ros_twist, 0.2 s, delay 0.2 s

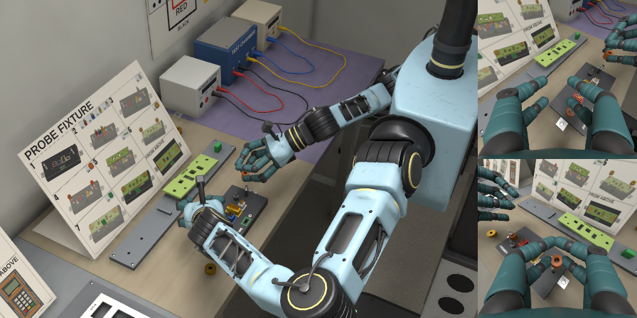R 438 83 107, 67 54 -51, 63 -77 1, 0, tips 19 -8 127, 19 3 126, -19 13 130, -19 -15 130. L 457 247 111, 52 -63 -57, -77 -64 0, 28, tips 19 22 131, 19 -22 131, -19 -22 131, -19 22 131. Base. Camera -65 999 1080, 36 -65 -67, -87 -49 0

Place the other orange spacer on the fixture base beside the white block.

right_twist: {linear: {x: 0.000, y: 0.000, z: 0.000}, angular: {x: 0.00, y: 0.00, z: 0.00}}
right_gripper: {position: 0.013}
right_thumb: {thumb_x: 0.000, thumb_y: -0.016, thumb_z: 0.007}
right_index: {index_x: 0.000, index_y: 0.017, index_z: 0.006}
right_middle: {middle_x: 0.000, middle_y: 0.021, middle_z: 0.010}
right_ring: {ring_x: 0.000, ring_y: -0.021, ring_z: 0.005}
left_twist: {linear: {x: 0.000, y: 0.000, z: 0.000}, angular: {x: 0.00, y: 0.00, z: 0.00}}
left_gripper: {position: 0.027}
left_thumb: {thumb_x: 0.000, thumb_y: 0.000, thumb_z: 0.000}
left_index: {index_x: 0.000, index_y: 0.000, index_z: 0.000}
left_middle: {middle_x: 0.000, middle_y: 0.000, middle_z: 0.000}
left_ring: {ring_x: 0.000, ring_y: 0.000, ring_z: 0.000}
cmd_vel: {linear: {x: 0.000, y: 0.000}, angular: {z: 0.00}}
